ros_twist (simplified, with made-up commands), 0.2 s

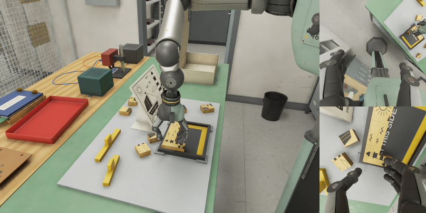R 445 -262 86, 0 -1 -100, -94 34 -1, 53, tips 0 -36 145, 23 34 147, 0 35 146, -23 34 146. L 312 126 522, 0 0 -100, 0 -100 0, 126, tips 0 76 145, 23 -74 147, 0 -74 147, -23 -74 147. Base. Camera 728 335 611, -32 -79 -52, -92 38 -1

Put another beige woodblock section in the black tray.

right_twist: {linear: {x: 0.065, y: -0.028, z: 0.001}, angular: {x: 0.01, y: -0.04, z: -1.77}}
right_gripper: {position: 0.053}
right_thumb: {thumb_x: 0.000, thumb_y: 0.000, thumb_z: 0.000}
right_index: {index_x: 0.000, index_y: 0.000, index_z: 0.000}
right_middle: {middle_x: 0.000, middle_y: 0.000, middle_z: 0.000}
right_ring: {ring_x: 0.000, ring_y: 0.000, ring_z: 0.000}
left_twist: {linear: {x: 0.000, y: 0.000, z: 0.000}, angular: {x: 0.00, y: 0.00, z: 0.00}}
left_gripper: {position: 0.126}
left_thumb: {thumb_x: 0.000, thumb_y: 0.000, thumb_z: 0.000}
left_index: {index_x: 0.000, index_y: 0.000, index_z: 0.000}
left_middle: {middle_x: 0.000, middle_y: 0.000, middle_z: 0.000}
left_ring: {ring_x: 0.000, ring_y: 0.000, ring_z: 0.000}
cmd_vel: {linear: {x: 0.000, y: 0.000}, angular: {z: 0.00}}
